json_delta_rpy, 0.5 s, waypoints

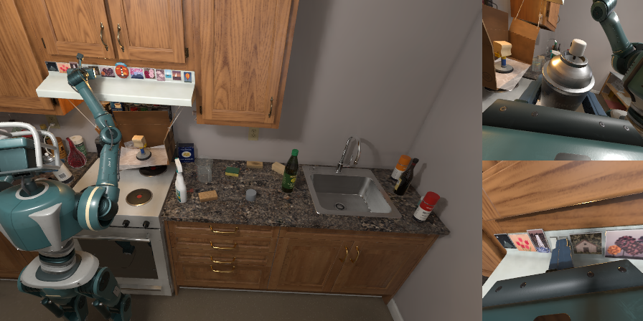R 642 36 1648, 94 33 -8, 33 -94 0, 0. L 397 168 1217, 10 -100 2, -100 -10 -1, 66. Base. Camera -702 -744 2058, 83 -3 -56, 1 -100 6

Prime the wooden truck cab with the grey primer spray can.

{"right": {"position": {"x": -27.4, "y": -8.7, "z": 1.4}, "rotation": {"roll": 0.0, "pitch": 0.2, "yaw": 0.1}}, "left": {"position": {"x": 1.0, "y": 0.8, "z": 0.2}, "rotation": {"roll": -0.1, "pitch": 0.1, "yaw": 0.0}, "grip": 0.51}, "base": {"forward": 0.1, "left": 0.1, "turn_left": 0.0}}
